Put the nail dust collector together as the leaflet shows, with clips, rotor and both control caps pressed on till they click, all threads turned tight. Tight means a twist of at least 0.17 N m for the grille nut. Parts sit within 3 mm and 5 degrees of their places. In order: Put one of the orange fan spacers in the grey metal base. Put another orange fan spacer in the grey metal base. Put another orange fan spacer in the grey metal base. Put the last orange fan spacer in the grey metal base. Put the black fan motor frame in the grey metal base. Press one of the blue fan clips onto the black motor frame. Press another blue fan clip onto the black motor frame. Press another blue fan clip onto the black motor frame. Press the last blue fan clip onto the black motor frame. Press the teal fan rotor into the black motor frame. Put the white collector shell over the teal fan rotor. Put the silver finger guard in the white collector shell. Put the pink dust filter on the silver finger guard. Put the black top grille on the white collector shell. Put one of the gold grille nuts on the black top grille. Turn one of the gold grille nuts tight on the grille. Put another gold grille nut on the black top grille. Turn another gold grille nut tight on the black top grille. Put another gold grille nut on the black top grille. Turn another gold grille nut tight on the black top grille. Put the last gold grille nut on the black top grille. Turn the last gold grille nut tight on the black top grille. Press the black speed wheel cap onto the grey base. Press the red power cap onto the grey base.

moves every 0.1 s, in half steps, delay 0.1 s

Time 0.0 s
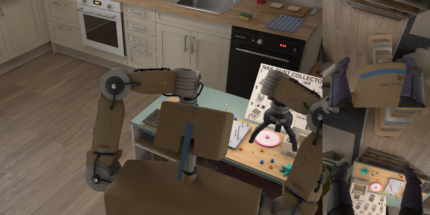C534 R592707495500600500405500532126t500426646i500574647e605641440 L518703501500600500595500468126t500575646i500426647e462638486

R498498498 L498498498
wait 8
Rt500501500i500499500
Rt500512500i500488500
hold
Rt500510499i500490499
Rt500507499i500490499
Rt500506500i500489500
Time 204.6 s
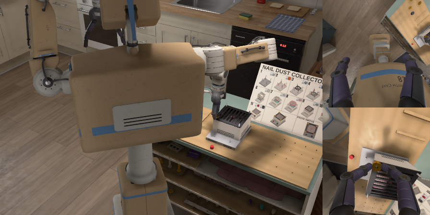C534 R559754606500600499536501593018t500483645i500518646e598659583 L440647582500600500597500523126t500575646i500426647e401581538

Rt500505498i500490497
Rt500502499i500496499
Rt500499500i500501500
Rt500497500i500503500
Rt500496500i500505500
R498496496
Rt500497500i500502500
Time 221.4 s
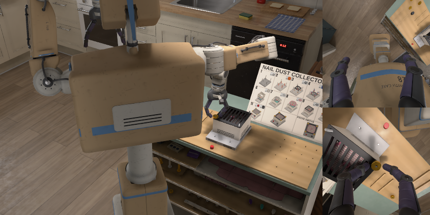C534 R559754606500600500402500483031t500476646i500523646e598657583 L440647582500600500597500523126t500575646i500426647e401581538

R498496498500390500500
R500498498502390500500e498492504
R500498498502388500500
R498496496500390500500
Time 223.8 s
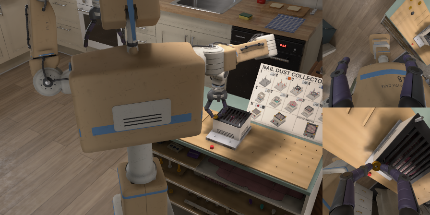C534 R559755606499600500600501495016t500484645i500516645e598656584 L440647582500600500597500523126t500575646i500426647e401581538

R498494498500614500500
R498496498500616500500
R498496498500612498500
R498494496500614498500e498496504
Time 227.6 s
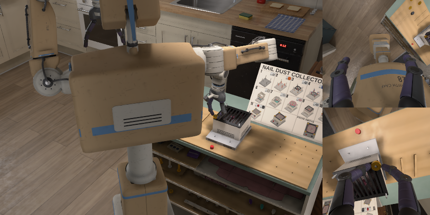C534 R559754606500600499439500579026t500478645i500521646e598659582 L439647582500600500597500523126t500575646i500426647e401581538

Rt500496501i500504501
hold
hold
R500494496
R500480496
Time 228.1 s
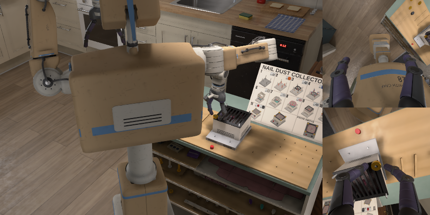C534 R559754606500600499439500579036t500473646i500526647e598659582 L440647582500600500597500523126t500575646i500426647e401581538

R498468498e504480500
R498466498
R498470498
R498482496
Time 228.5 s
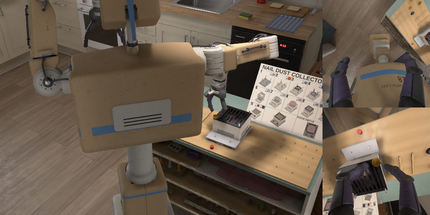C534 R559749606499600499439500579036t500473646i500526647e599656582 L440647582500600500597500523126t500575646i500426647e401581538

R498492498
hold
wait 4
R498498498
hold
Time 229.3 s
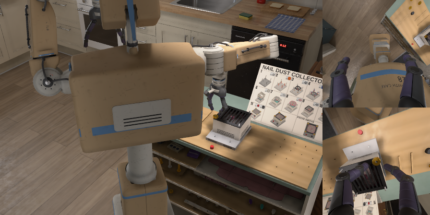C534 R559747606500600499439500579036t500473646i500526647e599655582 L440647582500600500597500523126t500575646i500426647e401581538

hold
hold
B503502500
B509509500
B517518500
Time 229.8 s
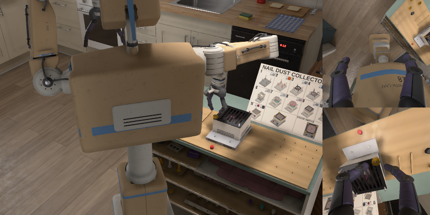C534 R559748607499600499439500579036t500473646i500526647e599655582 L439647583500600500597500523126t500575646i500426647e400581539

B526526500
B533532500
B537537500
B538538499
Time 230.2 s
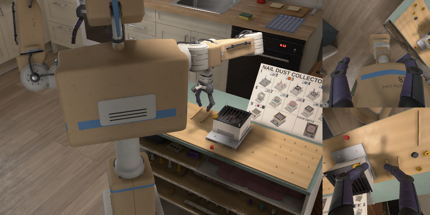C534 R543747616500600499439500579036t500473646i500526647e585655591 L423647592500600500597500523126t500575646i500426647e386581547

R504498494 B538538499
B535535500
B528528500
B520520500
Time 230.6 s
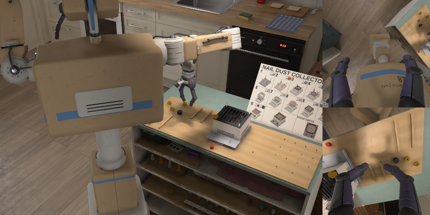C534 R524747628500600499439501579036t500473646i500526647e567655602 L404647604500600500597500522126t500575646i500426647e368581559

B511511500
hold
hold
hold
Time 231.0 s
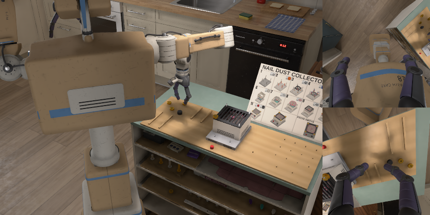C534 R520747631500600499439500579036t500473646i500526647e560655606 L400647607500600500597500522126t500575646i500426647e361581563

hold
hold
hold
hold
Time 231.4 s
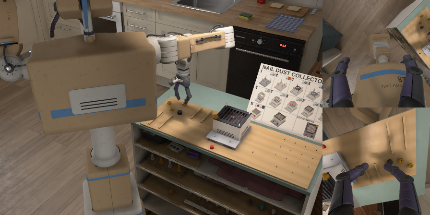C534 R519748631500600499439500579036t500473646i500526647e560655606 L400647607500600500597500522126t500575646i500426647e361581563

hold
hold
hold
R496492502500496500500
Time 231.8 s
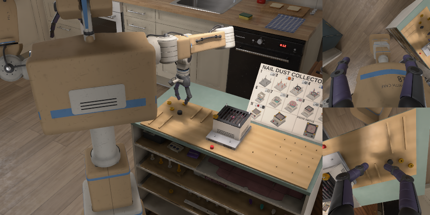C534 R520748631499600499439500579036t500473646i500526647e560655606 L400647607500600500597500522126t500575646i500426647e361581563

R494492508500486500500
R488506518500468500500
R484522532500448500500
R479534544500430500500
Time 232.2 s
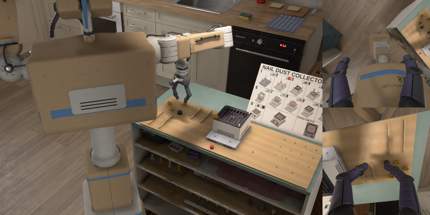C534 R518749634499600499426500567036t500473646i500526647e559655608 L400647607500600500597500522126t500575646i500426647e361581563

R475540554502418500500
R473544556502412500500
R473546556502412502500e447518543
R475544556502412502500
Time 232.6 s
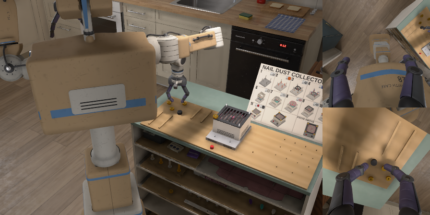C534 R513759647500600498401500511036t500473646i500526647e550660617 L400647607500600500597500522126t500575646i500426647e361581563

R475540554504416500500
R477534546504426500500
R484526536504442500500
R490522522502464500500
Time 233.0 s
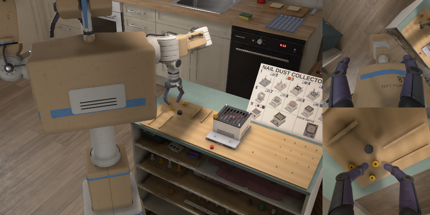C534 R509768658499600499411499455036t500473646i500526647e538664625 L400647607500600500597500522126t500575646i500426647e361581563

R494518508502482500500
R496508502
hold
hold
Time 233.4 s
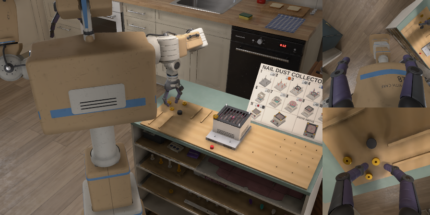C534 R508771660499600499418499443036t500473646i500526647e533666627 L400647607500600500597500522126t500575646i500426647e361581563

hold
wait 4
R498508498
R498522498500502500500
R498530498
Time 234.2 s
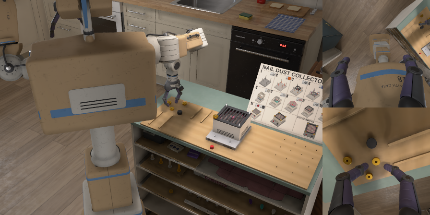C534 R508772661499600500417499444036t500473646i500526647e533667627 L400647607500600500597500522126t500575646i500426647e361581563

R498530498
R498522498
R498512498
hold
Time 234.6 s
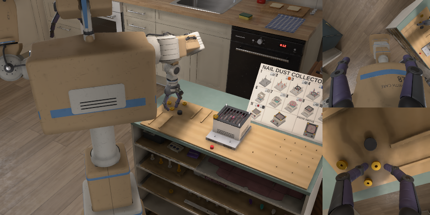C534 R508779661499600499417499444036t500473646i500526647e529672627 L400647607500600500597500522126t500575646i500426647e361581563

R498498496
Rt500506500i500495500
hold
Rt500506500i500495500
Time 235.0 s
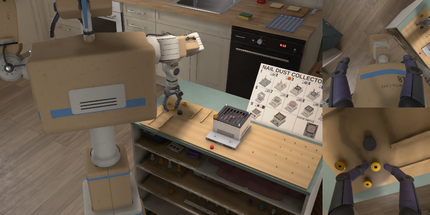C534 R507780661499600499417499444034t500474646i500525647e529672627 L400647607500600500597500522126t500575646i500426647e361581563

Rt500506500i500495500
Rt500506500i500495500
Rt500506500i500495500
Rt500503498i500496498
